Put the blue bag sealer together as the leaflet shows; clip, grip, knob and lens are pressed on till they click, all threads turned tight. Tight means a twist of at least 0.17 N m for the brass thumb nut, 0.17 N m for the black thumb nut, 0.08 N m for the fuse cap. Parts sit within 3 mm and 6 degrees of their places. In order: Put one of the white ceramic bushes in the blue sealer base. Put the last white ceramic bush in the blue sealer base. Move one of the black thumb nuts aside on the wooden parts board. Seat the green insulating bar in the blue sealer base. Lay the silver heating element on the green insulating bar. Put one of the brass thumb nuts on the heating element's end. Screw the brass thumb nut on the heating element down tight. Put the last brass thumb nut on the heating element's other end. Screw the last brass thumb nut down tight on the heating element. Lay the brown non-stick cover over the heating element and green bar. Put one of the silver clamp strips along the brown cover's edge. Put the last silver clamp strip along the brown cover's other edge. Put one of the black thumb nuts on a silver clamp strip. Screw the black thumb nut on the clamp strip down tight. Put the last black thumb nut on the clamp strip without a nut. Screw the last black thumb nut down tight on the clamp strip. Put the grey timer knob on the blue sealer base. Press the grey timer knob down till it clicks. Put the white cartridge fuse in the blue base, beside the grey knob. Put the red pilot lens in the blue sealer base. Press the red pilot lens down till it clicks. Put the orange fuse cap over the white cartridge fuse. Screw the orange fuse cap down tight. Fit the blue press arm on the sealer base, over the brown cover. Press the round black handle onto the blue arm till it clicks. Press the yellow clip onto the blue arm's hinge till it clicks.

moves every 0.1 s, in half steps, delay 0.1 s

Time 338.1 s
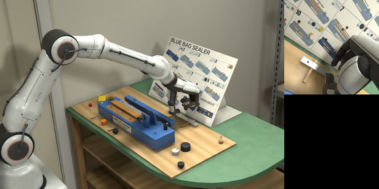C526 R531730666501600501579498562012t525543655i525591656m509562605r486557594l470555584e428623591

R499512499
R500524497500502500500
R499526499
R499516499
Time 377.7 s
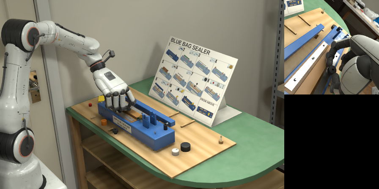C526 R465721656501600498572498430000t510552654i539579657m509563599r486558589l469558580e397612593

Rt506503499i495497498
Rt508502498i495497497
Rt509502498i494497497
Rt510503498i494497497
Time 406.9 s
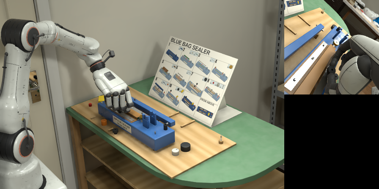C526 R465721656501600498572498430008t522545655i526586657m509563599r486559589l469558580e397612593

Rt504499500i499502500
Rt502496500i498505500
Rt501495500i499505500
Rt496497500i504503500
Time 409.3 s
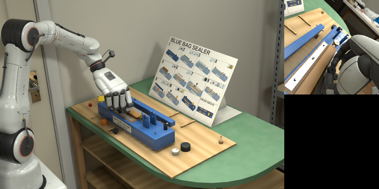C526 R465721656501600498572498430013t527542655i525591657m509563599r486559589l469558580e397612593

Rt485503500i513496500
Rt485506500i514494500
Rt491506499i508494499
Rt499507499i501493499
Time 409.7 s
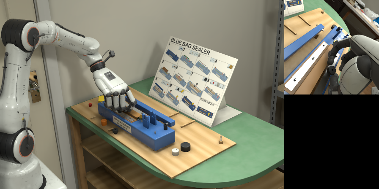C526 R465721656501600498572498430007t508546655i541586656m509563599r486559589l469558580e397612593

Rt505508498i496492498
Rt506508499i495492498
Rt506504500i497496499
Rt506503499i497497498
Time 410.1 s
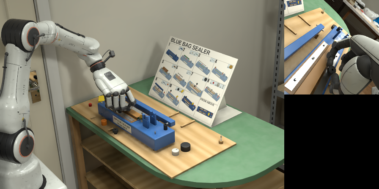C526 R465721656501600498572498430000t511551654i538581656m509563599r486559589l469558580e397612593

Rt507502498i496498498
Rt508502498i494498498
Rt509503498i494498498
Rt509503498i493497498
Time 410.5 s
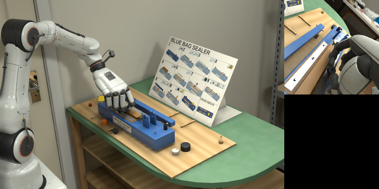C526 R465721656501600498572498430004t517548654i532584656m509563599r486559589l469558580e397612593

Rt509504498i494496498
Rt508505498
Rt507506498
Rt503498500i499503500
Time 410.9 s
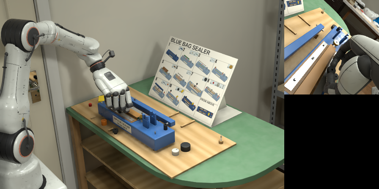C526 R465721656501600498572498430007t524546655i526585657m509563599r486559589l469558580e397612593

Rt502495500i499506500
Rt500495500
Rt494497500i505503500
Rt487501500i511498500
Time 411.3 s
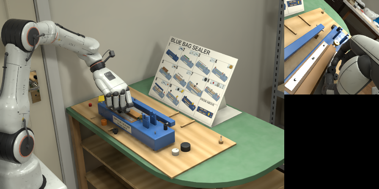C526 R465721656501600498572498430015t524541655i526591657m509563599r486559589l469558580e397612593

Rt484505500i514495500
Rt489507500i511494500
Rt496507499i504494499
Rt503508499i498493499
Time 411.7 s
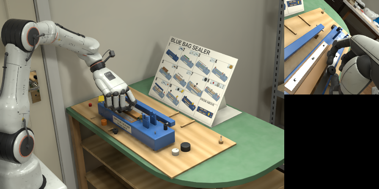C526 R465721656501600498572498430005t509548654i541585656m509563599r486559589l469558580e397612593

Rt505508499i495492498
Rt506505499
Ri497496498
Rt506503498i496497498
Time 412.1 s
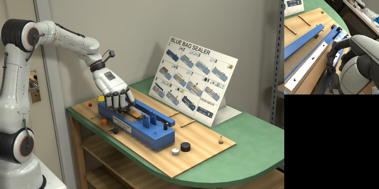C526 R465721656501600498572498430000t511551654i538581656m509563599r486559589l469558580e397612593

Rt508502498i495498498
Rt509502498i494498498
Rt510503498i494497498
Rt510504498i494497498
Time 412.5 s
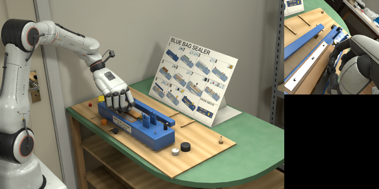C526 R465721656501600498572498430005t518547654i531584657m509563599r486559589l469558580e397612593

Rt509505498i495496498
Rt508506498
Rt504499500i498502500
Rt503496500i499505500
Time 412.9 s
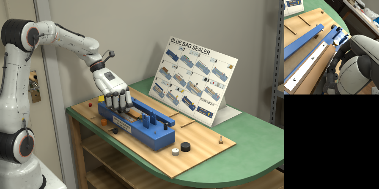C526 R465721656501600498572498430007t525546655i526586657m509563599r486559589l469558580e397612593

Rt501495500i499505500
Rt496496500i502503500
Rt490499500i509500500
Rt485504500i514496500
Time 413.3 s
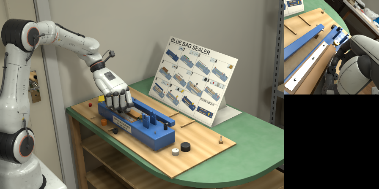C526 R465721656501600498572498430015t521541655i529591657m509563599r486559589l469558580e397612593

Rt486506500i513494500
Rt492507499i506494499
Rt500508499i500493499
Rt505509498i496492498
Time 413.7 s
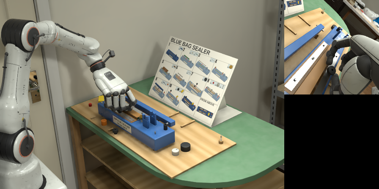C526 R465721656501600498572498430003t509549654i540583656m509563599r486559589l469558580e397612593

Rt507506499i496493498
Ri496496498
Rt506503499i496497498
Rt507502498i495498498
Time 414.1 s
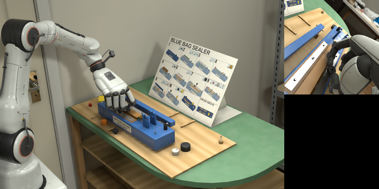C526 R465721656501600498572498430000t512551654i537581656m509563599r486559589l469558580e397612593

Rt508502498i494498498
Rt510503498i494497498
Rt510504498i494497498
Rt510505498i495496498
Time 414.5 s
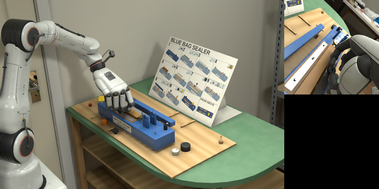C526 R465721656501600498572498430005t518547655i531585657m509563599r486559589l469558580e397612593

Rt508505498i496495498
Rt505499500i497501500
Rt503497500i498503500
Rt502495499i499505499
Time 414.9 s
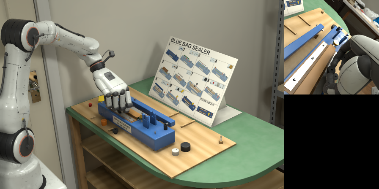C526 R465721656501600498572498430010t525544655i525588657m509563599r486559589l469558580e397612593

Rt499496499i501504499
Rt493499500i507502500
Rt486503500i512498500
Rt485506500i514494500
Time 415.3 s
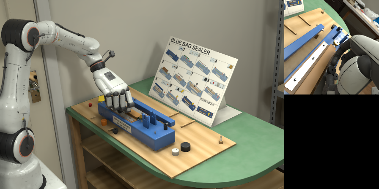C526 R465721656501600498572498430015t521541654i529591657m509563599r486559589l469558580e397612593

Rt490507500i509493500
Rt497507499i502493499
Rt503508499i497492498
Rt505508499i495492498
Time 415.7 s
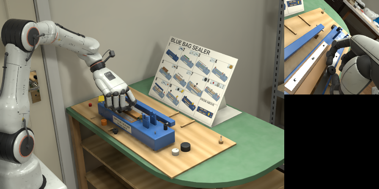C526 R465721656501600498572498430001t510550654i539582656m509563599r486559589l469558580e397612593

Rt506505499i496495498
Rt506504499i496496498
Rt507503498i496497498
Rt509502498i495498498
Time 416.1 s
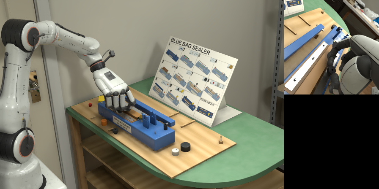C526 R465721656501600498572498430001t512550654i536582656m509563599r486559589l469558580e397612593

Rt510502498i494498498
Rt510503498i493497498
Rt510504498i494496498
Rt509506498i495495498
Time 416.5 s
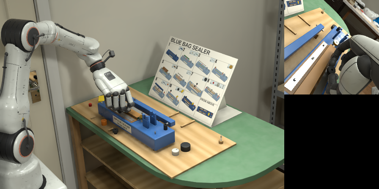C526 R465721656501600498572498430007t520546655i528586657m509563599r486559589l469558580e397612593

Rt507506498
Rt504498500i499502500
Rt502495500i499505500
hold
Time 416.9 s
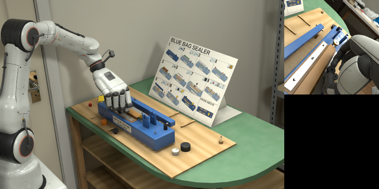C526 R465721656501600498572498430009t526544655i525587657m509563599r486559589l469558580e397612593

Rt495497500i504503500
Rt488501500i510499500
Rt484504500i515496500
Rt486506499i512494499
